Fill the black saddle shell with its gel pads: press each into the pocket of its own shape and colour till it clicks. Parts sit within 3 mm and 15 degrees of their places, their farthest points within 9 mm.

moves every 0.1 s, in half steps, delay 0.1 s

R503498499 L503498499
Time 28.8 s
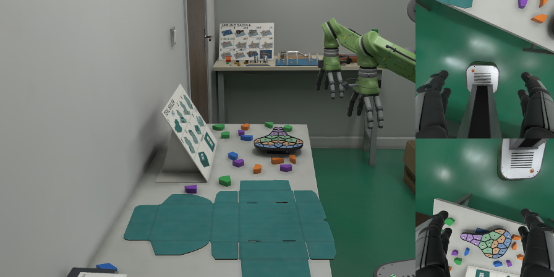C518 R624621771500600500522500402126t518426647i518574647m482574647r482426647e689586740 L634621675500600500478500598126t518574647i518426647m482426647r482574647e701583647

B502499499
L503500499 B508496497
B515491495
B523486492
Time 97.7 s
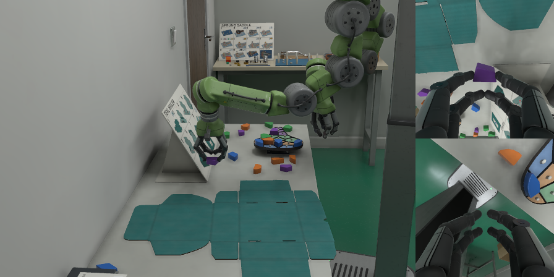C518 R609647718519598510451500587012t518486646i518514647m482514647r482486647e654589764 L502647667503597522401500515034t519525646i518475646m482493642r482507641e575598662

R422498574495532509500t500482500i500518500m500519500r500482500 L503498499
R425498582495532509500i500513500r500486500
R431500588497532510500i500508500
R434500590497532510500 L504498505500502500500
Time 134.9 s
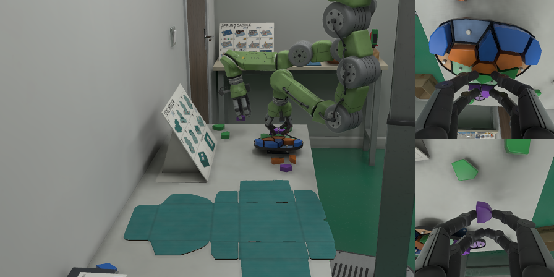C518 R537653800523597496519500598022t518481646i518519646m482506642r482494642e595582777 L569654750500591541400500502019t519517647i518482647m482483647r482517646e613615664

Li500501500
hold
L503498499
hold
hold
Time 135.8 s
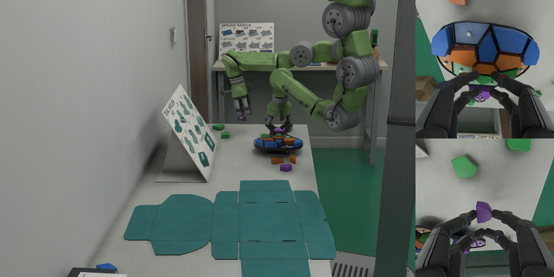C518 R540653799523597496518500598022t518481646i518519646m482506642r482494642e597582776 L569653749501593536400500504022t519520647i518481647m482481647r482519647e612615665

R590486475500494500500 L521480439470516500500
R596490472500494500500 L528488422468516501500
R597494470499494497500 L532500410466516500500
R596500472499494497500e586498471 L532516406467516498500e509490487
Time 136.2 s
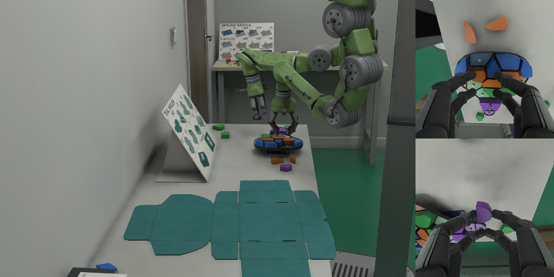C518 R558650794522598497514500599022t518481646i518519646m482506642r482494642e614586770 L573650735504599516401501514031t519524647i518477647m482477647r482523647e612612665

R591504473499494497500e584504470 L527528415470520500500
R577512478 L517524446481542501500
R559516483499496497500 L508510477493570501500
R531512492 L502502496501592498500
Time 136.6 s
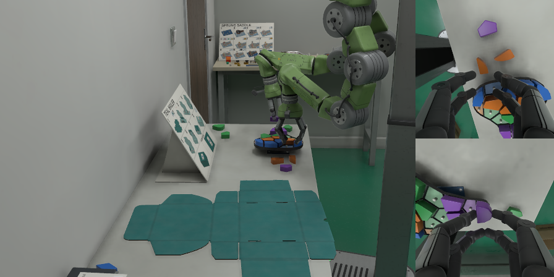C518 R576652789523597497510500599022t518481646i518519646m482506642r482494642e634587763 L578654720505600498410505544031t519524647i518477647m482477647r482524647e616610659

R510504498 L501500498505606498500
L501500498505612498500
L501500498505614498500
L503500499505614498500
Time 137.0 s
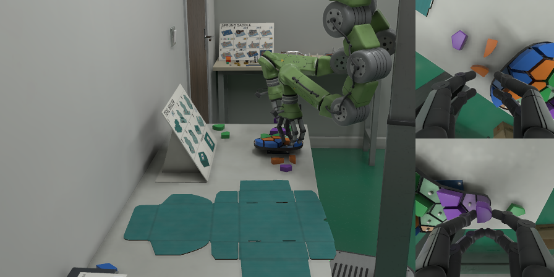C518 R577653789523597497510500600022t518481646i518519646m482506642r482494642e635587763 L578654720505600498458504591031t519524647i518477647m482477647r482524647e617608658

L503498499505614498500
L503498499505614498500
L500498500505614498500
L501500498506614497500
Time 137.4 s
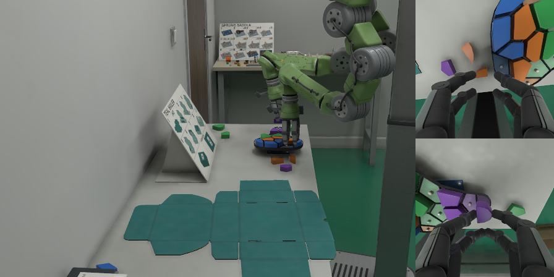C518 R577653788523597497510500600022t518481646i518519646m482506642r482494642e635587763 L578654720504600498538500592031t519524647i518477647m482477647r482524647e617604658

L501500498506610497500
L503500499505602498500
L502502496503586499500
Rt500515494i500480493 L508522481490558497500
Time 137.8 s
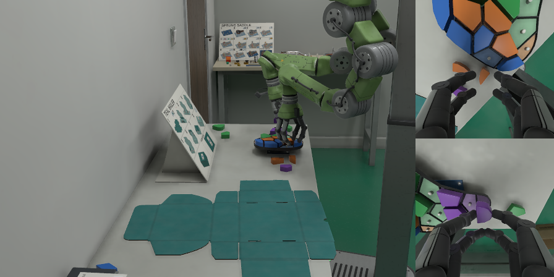C518 R577653788523597497510500600022t518481646i518519646m482506642r482494642e635587763 L578654720505600498591497541031t519524647i518477647m482477647r482524647e617601658

L511540465478530500500
L511542470472516501500
L507532483475512500500
L504518493
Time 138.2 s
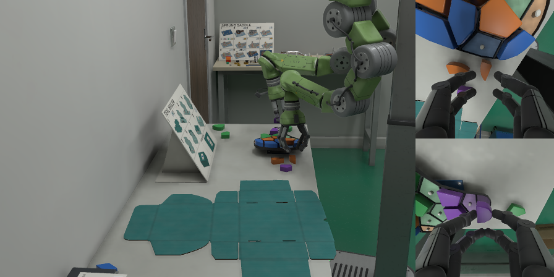C518 R577653788523597497510500600022t518481646i518519646m482506642r482494642e635587763 L580662715504598482598500519031t519524647i518477647m482477647r482524647e616600658

L504504497496502500500
hold
hold
L501500498
hold
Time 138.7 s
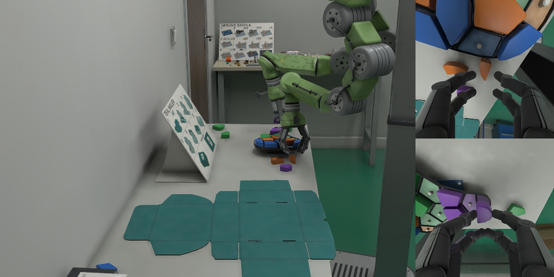C518 R577653788523597497510500600022t518481646i518519646m482506642r482494642e635587763 L580663714504597478599500517031t519524647i518477647m482477647r482524647e615600660

hold
hold
R504510497 L500510500
R505520496502500501500 L500522500
R502522496 L500528500
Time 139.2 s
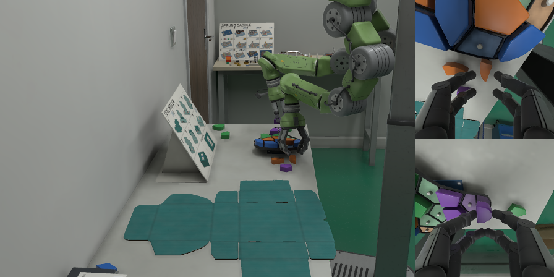C518 R578654788523597497510500600022t518481646i518519646m482506642r482494642e635588763 L580665714504597478599500517031t519524647i518477647m482477647r482524647e615600660

R501520498t500511497i500484495m500494498r500506498 L501528498500500500500t500497500i500503500m500503500r500497500
R500516500t500504499i500494499m500498499r500502499 L501520498t500492500i500509500m500509500r500492500
R503514499t500499500i500501500m500501500r500499500 L503510499t500488500i500512500m500512500r500488500
Rt500499500m500501500r500499500 L501504498t500498499i500504499m500504499r500497499
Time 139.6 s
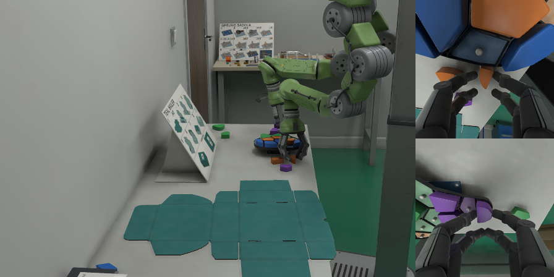C518 R578658788523597498510500600024t518480647i518520647m482506643r482493643e635590762 L579670714504597477599500517021t519519647i518481647m482481647r482519647e614602661

Rt500498500i500501500m500502500r500498500 L501502498t500495498i500509496m500508497r500492497
Rt500498500i500502500m500502500r500498500 Lt500490495i500517492m500512493r500488494
R501496498t500496499i500504499m500504500r500496500 Lt500486495i500519492m500515493r500484493
R500484500m500504500r500496500 Lr500489495
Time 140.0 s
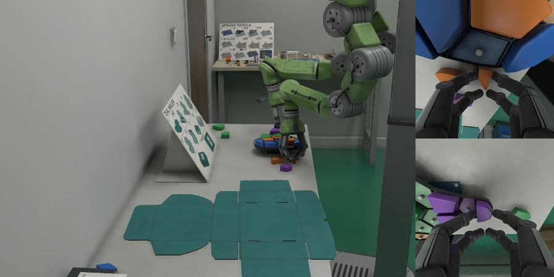C518 R578659788523597498510500600029t518478647i518522647m482508643r482491643e635591762 L579670714504597478599500517018t519517646i518484646m482493643r482508643e614603661

R500472500t500503500i500496500m500504504r500495504 L503498499t500486494i500520492m500508497r500491496
R501476498t500503501i500496500r500497504 L503492499
R502488496t500503501i500496500 L501486498500498500500
Rt500504500i500495500m500497501r500503501 L500472500500492500500
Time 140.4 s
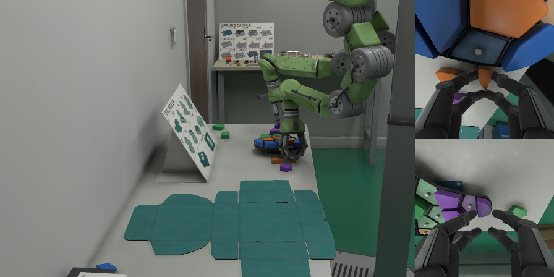C518 R578655788523597498510500600026t518478647i518521647m482513646r482486646e635589762 L580669714504597478599500517017t519516646i518483646m482495642r482507642e614602661

Rt500505500m500495500r500505500 L502458501500484500500
R501500498t500505500i500495500m500495500r500505500 L506448501500472500500
R501502498t500505500i500495500m500494500r500505500 L506446501500464500500
Rt500505500i500495500m500495500r500505500 L506454501500460500500
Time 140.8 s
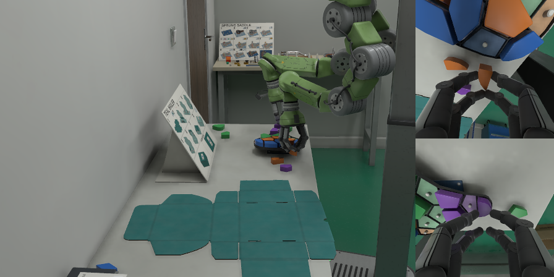C518 R577655788523597498510500600016t518484647i518516647m482509647r482490647e635589762 L580660714507597479595500532017t519516646i518483646m482495642r482507642e614600661

R501502498t500505500i500495500r500505500 L506466501498460499500
R501508498t500505500i500495500 L506476501498460499500
R501516498t500505500i500495500 L504484502500460500500
R505524498t500503500i500495500r500503499 L505492503500460500500
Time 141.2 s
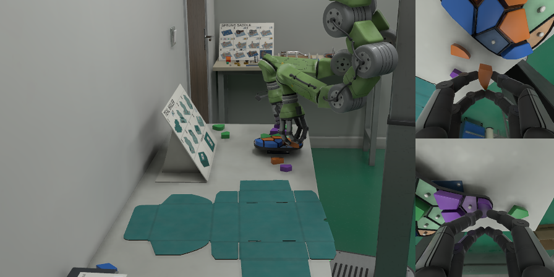C518 R577656788523597498510500600006t518489647i518511646m482507648r482493648e635589762 L581654715513597481582500558017t519516646i518483646m482495642r482507642e614597662

R511534497t500501499 L505498503500460500500
R511538497 L503500504498460499500
R511542497497500496500 L500500504498462499500
R512542495t500501500 L499500506500462500500
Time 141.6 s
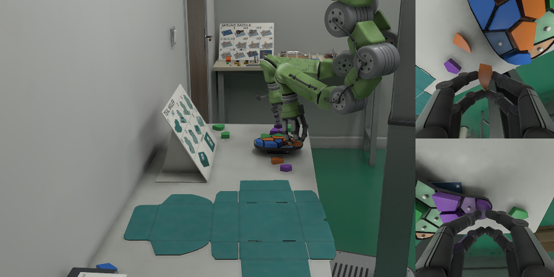C518 R577657788520598499510498599005t518488647i518509645m482507648r482493648e636590762 L583653715518597486562500579017t519516646i518483646m482495642r482507642e615599662

R509536496i500503502m500505499r500496499 L498502508500460500500
R505510496t501502500i500504502 L496502507500460500500
R502486496i500504503m500504499 L496500507500462500500
R501480498 L498498504500476500500
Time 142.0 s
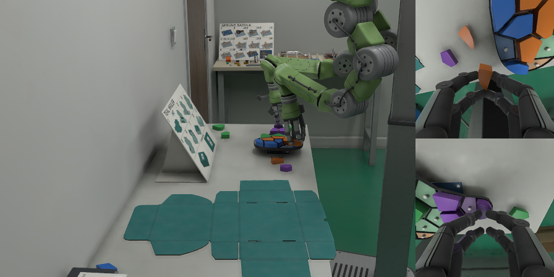C518 R577657788520598499510499599005t518489647i518510645m482510647r482491647e636590762 L583653716521597492537500593017t519516646i518483646m482495642r482507642e615602661

L502498501
R504494497i500499500r500499500
hold
Ri500499499
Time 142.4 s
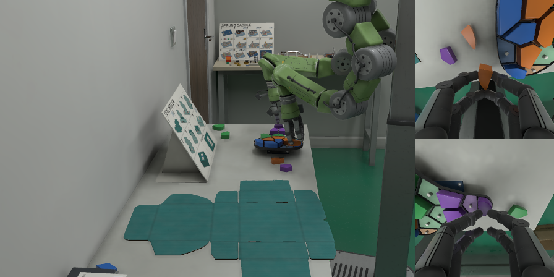C518 R577654788522597498510500600007t519489647i518512647m482511646r482489647e636589762 L583653717521597493530500595017t519516646i518483646m482495642r482507642e616603661

Ri500499499
R500488500t499494500i500505499m500505500r500495500 L501500503500492500500
R500466500t499489500i500511500m500511500r500489500e500492500 L503498506500480500500
R501458498t500484500i500516500m500516500r500484500e500492500 L506496510500470500500
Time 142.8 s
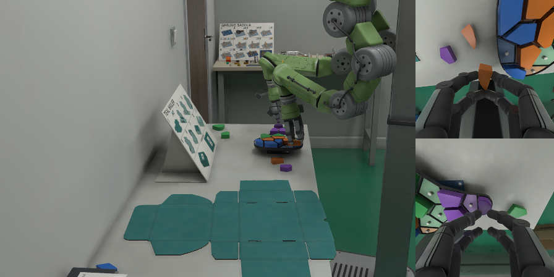C518 R577652788523597498510500600016t518484647i518516646m482515646r482485647e636588762 L583653718522597494524500597017t519516646i518483646m482495642r482507642e616603661

R503470499e500500500 L509496514500464500500e501496498
R503484499 L509494521500462500500
Rt500498500 L510494523500460500500
L511496526500460500500
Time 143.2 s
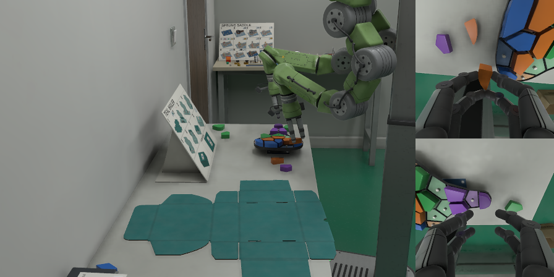C518 R577647788522597498510500599039t519472647i518527647m482527647r482473647e636587762 L584652721523597499501500600017t519516646i518483646m482495642r482507642e616603661

L511494526502460501500
R501500498 L508494527502460501500
L509496525500460500500
L509496525500460500500
